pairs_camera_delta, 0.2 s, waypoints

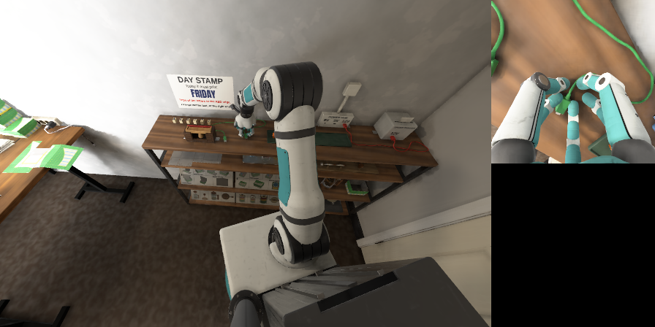R -3 -187 937, -4 37 93, 99 16 -2, 30, tips 0 -22 147, 21 -7 146, 13 19 146, -14 19 148, -24 -8 147. Base. Camera 683, 0 -57 -82

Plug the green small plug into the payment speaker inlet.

position x=+3 y=-7 z=-10 grip=-5 thumb thumb_x=+0 thumb_y=-1 thumb_z=+0 index index_x=-1 index_y=+0 index_z=+0 middle middle_x=-1 middle_y=-1 middle_z=+0 ring ring_x=+1 ring_y=-2 ring_z=-1 little little_x=+3 little_y=+1 little_z=-1 | base forward=+0 left=+0 turn_left=+0.0
